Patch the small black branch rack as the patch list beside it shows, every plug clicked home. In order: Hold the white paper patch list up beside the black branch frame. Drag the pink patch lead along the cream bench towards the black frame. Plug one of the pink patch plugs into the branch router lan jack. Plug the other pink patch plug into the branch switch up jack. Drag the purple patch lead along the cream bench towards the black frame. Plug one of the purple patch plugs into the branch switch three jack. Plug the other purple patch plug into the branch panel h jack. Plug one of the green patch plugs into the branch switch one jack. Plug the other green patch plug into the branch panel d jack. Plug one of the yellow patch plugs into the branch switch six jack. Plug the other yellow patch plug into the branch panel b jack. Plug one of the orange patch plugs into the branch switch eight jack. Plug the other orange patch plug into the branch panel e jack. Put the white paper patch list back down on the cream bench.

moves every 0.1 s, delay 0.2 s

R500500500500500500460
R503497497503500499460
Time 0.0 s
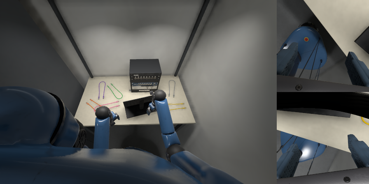C555 R535682336497600504586501551094e553648260 L457683312500600508573494568094e458648230

R507493493506500498460
R515491488509496495460 L499500507500499499500
R525491484510491492460 L498501518500499498500
R534494483507486489467 L496502531501498497500
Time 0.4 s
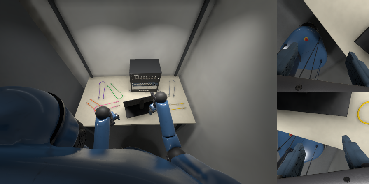C555 R540679332502599514583490555051e554650253 L456684314501600508573494568094e459649232

R541499484503481486500 L494502542501498496500
R544500485499479485500 L494500547502499494500
R544497486498478484500 L494497547503499493500
R545493486498478483500 L495494544505501491500
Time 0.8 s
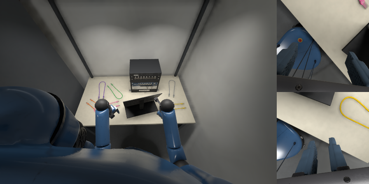C555 R556678326515597521564475573026e558653241 L454684330507599510571488570094e459653250

R547490486498479483500 L498492541506502489500
R547487488497479483500 L502490536507503488500
R547485489497480482500 L506489531508505487500
R547483491497481481500 L510489527509506486500
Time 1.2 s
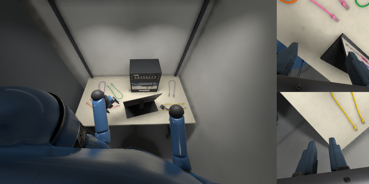C555 R577674320532591525529465589026e560654233 L454681349524596517569471566094e457654266

R546482492497480481500 L514489523509507485500
R543482492497481481500 L516489518508508484500
R541482492496482480500 L518489514507508483500
R537484492495481480500 L517490511505508484500
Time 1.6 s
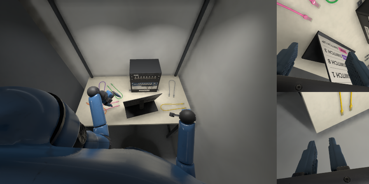C555 R599665315549580534486468594026e559654225 L460676360550583525565444552094e454653273

R532486492494481480500 L516491509504508485500
R527489491493482481500 L513492509502507486500
R523491490493483482500 L510492508500507487500
R518493491493486485500 L506494507499506489500
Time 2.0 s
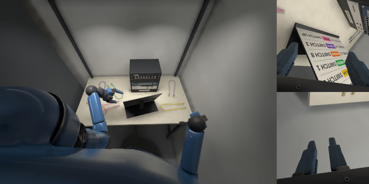C555 R612660312559569542456484588026e557653218 L466672364569569522557430542094e452652278

R511496493495490489500 L504496505499505493500
R506498496497494493500 L502497502500503496500
hold
L500500500
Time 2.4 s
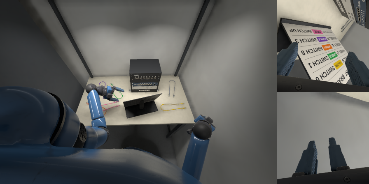C555 R618658309563562547441500581026e554652213 L469670366578560516551423539094e450651283

hold
hold
B501505505
B503516518
B505531533
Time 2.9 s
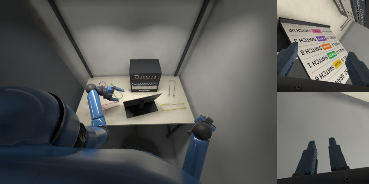C555 R617658309563562547441500580026e553652213 L468670366578560516551423539094e449651283

B506542544
B507546548
B507542545
B505532535
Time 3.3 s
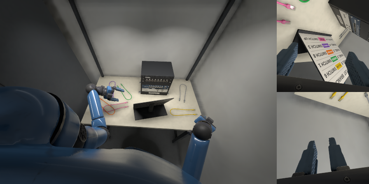C555 R618658309563562547441500580026e554652212 L468670366578560516551423539094e450651283

B502517519
hold
hold
hold
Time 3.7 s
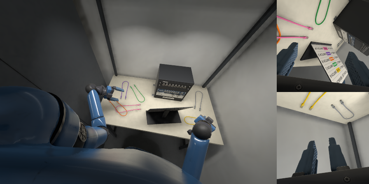C555 R619657309564561546441501581026e556652212 L470671366579560516550423539094e452651282

hold
hold
hold
hold
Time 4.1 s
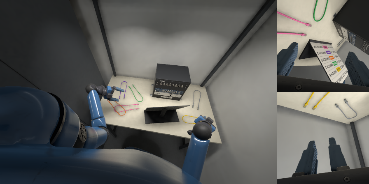C555 R617658309563562547441500581026e553652213 L468670366578560516551423539094e449651283

hold
hold
hold
L507496497499498501460
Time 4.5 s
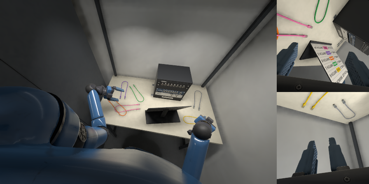C555 R618658309563562547441500581026e554652213 L469670366578560516551423539094e450651283

L513491494498495501460
R499498500 L524484488496492502460
R500498498 L533477483494490503500
L538473480494489503467
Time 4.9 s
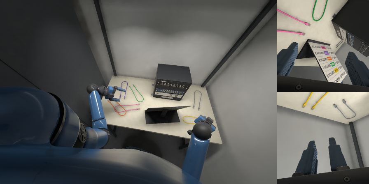C555 R618658309563562547441500581026e554652212 L475666363575563520550426545083e453652278

L538472480494489503500
L538472481493488502500
R499499501 L537473482493488502500
L536474482493489501500
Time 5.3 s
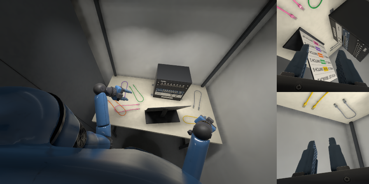C555 R618657309563562547441500581026e553652213 L494652353567569527543435563054e457654270

L538474481493489500500
L540476481493489501500
R500500500 L541478480492488501500
L542481480492488500500
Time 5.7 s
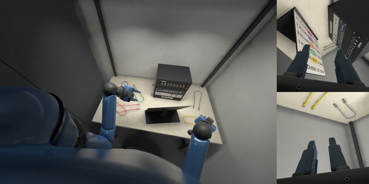C555 R618657309563562547441500581026e554652213 L509643346561573530533442574050e460653271

L543485480492488500500
L544490480492488500500
L545495480493488500500
R500500500 L546502481493488500500
